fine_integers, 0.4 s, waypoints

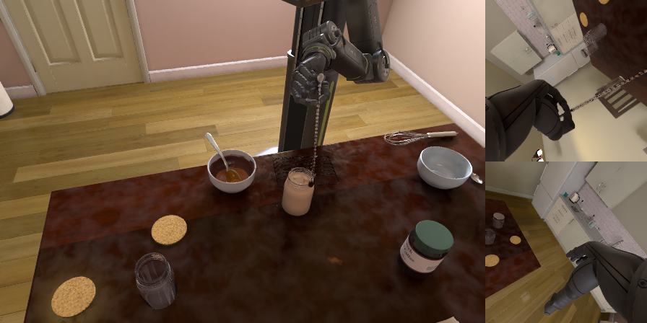R 584 22 662, 0 0 -100, 100 0 0, 81, tips 13 -10 103, 18 89 104, 3 90 105, -11 90 102, -24 88 86. L 416 467 371, 29 94 -17, -96 30 1, 0, tips 14 -32 90, 16 -44 91, 6 -38 54, -8 -35 48, -18 -35 44. Camera 875 815 743, -44 -57 -69, -80 61 1
58422,2223,66242,-22204,-22216,53,8060,1252,-1035,10329,1775,8898,10427,330,8962,10528,-1056,8990,10218,-2367,8784,8576,41595,46744,37114,-10852,14820,9231,0,1449,-3180,9025,1626,-4420,9144,557,-3774,5434,-809,-3520,4805,-1820,-3461,4389

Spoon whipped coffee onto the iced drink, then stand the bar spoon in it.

58427,2229,66162,-22214,-22221,23,8060,1252,-1034,10329,1776,8898,10428,330,8961,10528,-1056,8989,10218,-2367,8783,8577,40082,46429,36881,-10133,15111,8757,0,1497,-3409,8909,1650,-4102,8957,558,-3783,5437,-813,-3528,4781,-1769,-3372,4385
